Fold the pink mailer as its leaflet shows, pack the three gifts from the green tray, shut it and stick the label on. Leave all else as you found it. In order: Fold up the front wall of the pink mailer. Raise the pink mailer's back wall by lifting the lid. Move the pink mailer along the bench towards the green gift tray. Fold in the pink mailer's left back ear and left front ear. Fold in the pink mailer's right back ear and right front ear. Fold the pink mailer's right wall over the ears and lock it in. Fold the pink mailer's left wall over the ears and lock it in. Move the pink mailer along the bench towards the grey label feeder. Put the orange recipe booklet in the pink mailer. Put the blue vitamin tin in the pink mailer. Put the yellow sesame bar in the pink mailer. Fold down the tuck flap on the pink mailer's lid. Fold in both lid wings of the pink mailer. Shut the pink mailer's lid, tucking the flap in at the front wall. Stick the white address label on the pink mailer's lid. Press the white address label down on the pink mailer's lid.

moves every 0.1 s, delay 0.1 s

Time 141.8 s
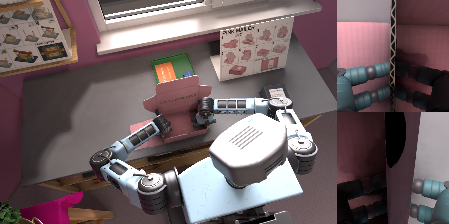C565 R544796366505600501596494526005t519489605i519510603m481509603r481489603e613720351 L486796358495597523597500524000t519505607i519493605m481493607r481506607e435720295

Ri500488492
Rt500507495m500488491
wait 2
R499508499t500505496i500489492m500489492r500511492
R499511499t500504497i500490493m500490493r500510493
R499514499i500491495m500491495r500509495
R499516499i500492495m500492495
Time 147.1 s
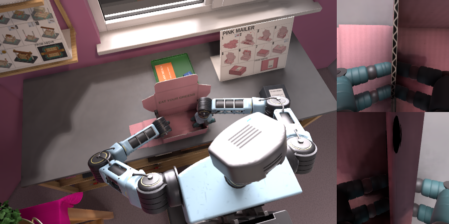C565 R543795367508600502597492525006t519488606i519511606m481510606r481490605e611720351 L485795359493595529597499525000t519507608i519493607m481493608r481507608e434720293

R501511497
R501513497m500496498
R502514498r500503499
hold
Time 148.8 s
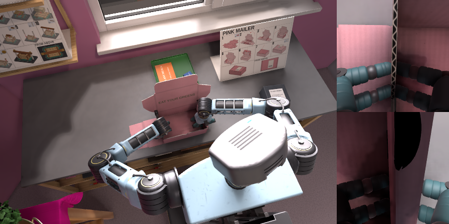C565 R543796367507600502596492525007t519489606i519512605m481512605r481490604e610720351 L485795359493595529597499525000t519507608i519493607m481493608r481507608e435720293

Rt500493502i500508503m500508503r500491503
Ri500507504m500508504r500493504
Rt500498502i500504503m500504503
Rt500498502
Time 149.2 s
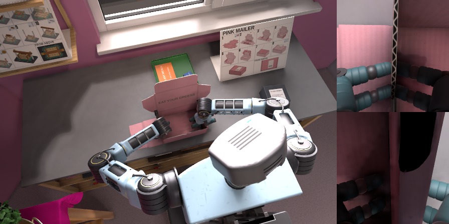C565 R542797367507600502596493525022t519481607i519519607m481520607r481481607e610720351 L484795358493595529597499525000t519507608i519493607m481493608r481507608e435720293

R503512498m500500501r500498502
Rt500497502r500497502
Li500509492m500506497r500494497
hold
Rt500496503r500496503
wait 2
R502510498499500501500t500503502i500496501m500495500r500503502 Lt500492493i500512488m500510493r500490493
R502507498499500502500t500504501 Lt500491492i500514487m500512492r500489492
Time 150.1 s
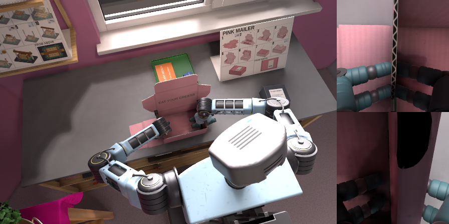C565 R542797367506600502597493525023t519481608i519521609m481520609r481481608e611720351 L484795358493595529597499525000t519507608i519493607m481493608r481507608e434720293

R503507498499500502500t500504501i500495500m500495500r500504501
Rt500504501i500495500m500495500r500504501 L500500500500500501500t500493494i500511491m500509494r500491494
Rt500505500i500495500m500495500r500505500 L498496499496500500500t500498498i500504497m500503498r500497498
Rt500505500i500495500m500495500r500505500 L497492499493500499500t500501500i500499500m500499500r500501500
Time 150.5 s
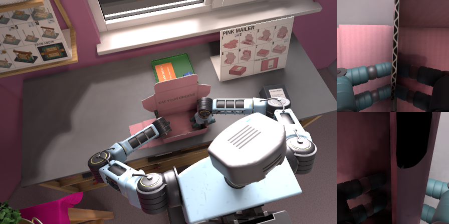C565 R542796367504600501597495525014t519486609i519515609m481515609r481485609e612720351 L484795358493596528597500525000t519507607i519494606m481493608r481507608e434720293

Rt500505500i500497500m500501500r500505500 L497486499493500498500t500503500i500496500m500496500r500503500
Rt500505501i500501500m500501500r500505501 L498482499495500498500t500501500i500499500m500499499r500500499
Rt500500501r500505501 L499479499t500502500i500498500m500498499r500502499
Rt500501499i500496498m500496498r500502498 L498475499t500509501i500491501m500491500r500509500
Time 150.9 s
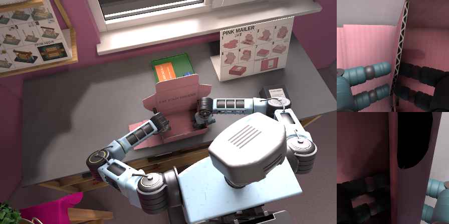C565 R542796367504600501597496525007t519491609i519514610m481514609r481490609e612720351 L483791358495597522597500525002t519509608i519491607m481490608r481509608e434718294

Rt500504496i500489493m500490494r500507494 L497465499501500501500t500518504i500482505m500482504r500519504
Rt500508493i500484488m500485489r500511489 L494455499502500500500t500508503i500493503m500494501r500506501
Rt500509493i500484488m500485488r500513489 L481454494501501493500t500503500i500496501m500496500r500505500
Rt500508493 L466460490498502484500t500498498i500500499
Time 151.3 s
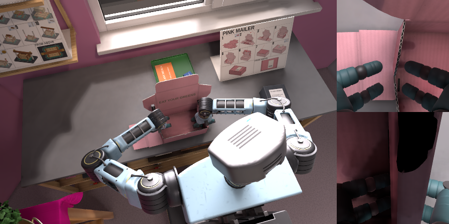C565 R543797367505600501597495525004t519492608i519512609m481512609r481492608e612720351 L482779358495597523597499525026t519522611i519479610m481479610r481520611e431714293

Rr500512489 L454479486497503477500
L448498485496503474500
R502506498500500501500 L446515485496503473500
L445526486497503472500
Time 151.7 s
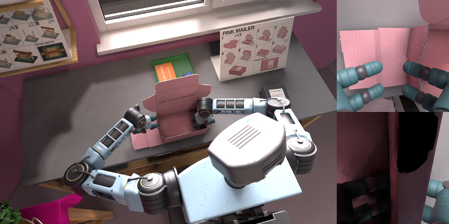C565 R543797367505600501597495525003t519492608i519511609m481511608r481492608e612720351 L468773353519596519595477522025t519520609i519479609m481480609r481521609e422705280

L445532486497503472500
L447532487498502474500
L462523490499501482500
hold
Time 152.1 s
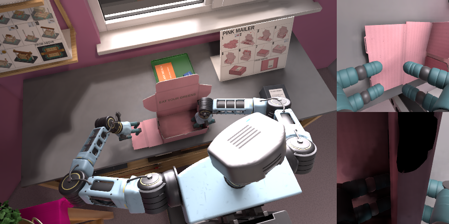C565 R543797367504600501597495525003t519492608i519511609m481511608r481492608e612720351 L451783349548587513584450521025t519520609i519479609m481480609r481521609e420703272

hold
L500501499500500499500
hold
hold
